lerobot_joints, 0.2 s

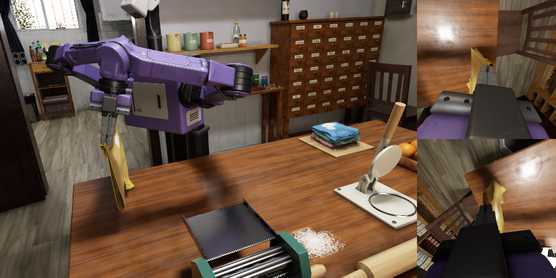R joints 121 6 95 99 63 132 2, 350 49 278, 19 -19 -96, -67 70 -27, 4. L joints 118 54 83 95 -44 -108 119, 555 248 277, 27 -10 -96, 64 -72 26, 4. Torso joints 642. Base. Camera 1010 845 531, -79 -50 -35, -52 85 -5
{"right_j1.pos": 120.5, "right_j2.pos": 5.8, "right_j3.pos": 95.3, "right_j4.pos": 99.3, "right_j5.pos": 63.2, "right_j6.pos": 132.0, "right_j7.pos": 2.0, "right_grip.pos": 4, "left_j1.pos": 117.9, "left_j2.pos": 54.3, "left_j3.pos": 83.3, "left_j4.pos": 95.4, "left_j5.pos": -43.9, "left_j6.pos": -107.9, "left_j7.pos": 119.0, "left_grip.pos": 4, "t1.pos": 642.5, "forward.pos": 0.0, "left.pos": 0.0, "turn_left.pos": 0.0}

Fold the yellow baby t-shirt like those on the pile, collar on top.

{"right_j1.pos": 126.1, "right_j2.pos": 8.0, "right_j3.pos": 92.8, "right_j4.pos": 98.7, "right_j5.pos": 63.4, "right_j6.pos": 135.1, "right_j7.pos": -3.0, "right_grip.pos": 4, "left_j1.pos": 117.6, "left_j2.pos": 50.9, "left_j3.pos": 86.1, "left_j4.pos": 93.3, "left_j5.pos": -45.9, "left_j6.pos": -105.3, "left_j7.pos": 117.9, "left_grip.pos": 3, "t1.pos": 642.3, "forward.pos": 0.1, "left.pos": 0.0, "turn_left.pos": 0.0}
